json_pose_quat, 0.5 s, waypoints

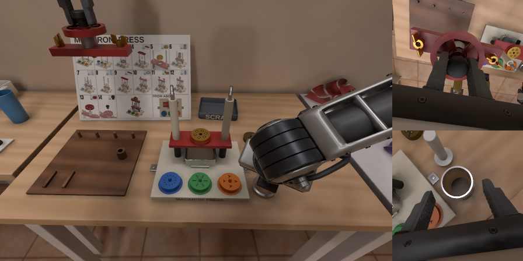R 376 -163 877, 49 -30 -82, -52 -86 0, 71. L 548 228 1141, 0 0 -100, -2 -100 0, 28. Base. Head 0 40. Camera 125 0 1204, 76 0 -64, 0 -100 0
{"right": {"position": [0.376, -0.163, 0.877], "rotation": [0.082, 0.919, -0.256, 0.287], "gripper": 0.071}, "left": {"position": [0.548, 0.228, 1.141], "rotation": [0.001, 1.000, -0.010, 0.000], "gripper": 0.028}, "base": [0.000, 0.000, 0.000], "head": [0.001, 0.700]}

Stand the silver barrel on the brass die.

{"right": {"position": [0.393, -0.174, 0.846], "rotation": [0.081, 0.919, -0.256, 0.288]}, "left": {"position": [0.547, 0.228, 1.144], "gripper": 0.018}, "head": [0.003, 0.699]}
